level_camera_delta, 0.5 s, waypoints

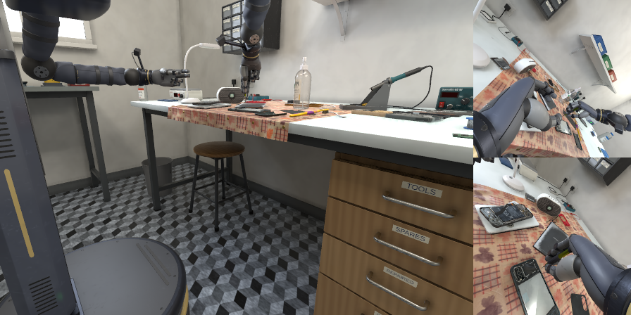R 34 17 970, -3 99 14, 6 -14 99, 3, tips 16 38 124, 24 57 126, 6 56 125, -10 43 56, -22 41 51. L -228 -48 1072, 85 0 -53, -53 0 -85, 35, tips 15 -22 124, 24 -72 125, 6 -72 125, -10 -40 66, -22 -39 59. Base. Camera 856, 0 29 96, 100 0 0

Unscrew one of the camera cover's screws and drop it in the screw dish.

R498500501500600499497t501515495i498491497m500494498r500500500l500500500 L500500500500500500499t500500500i500500500m500500500r500500500l500500499 B500500500
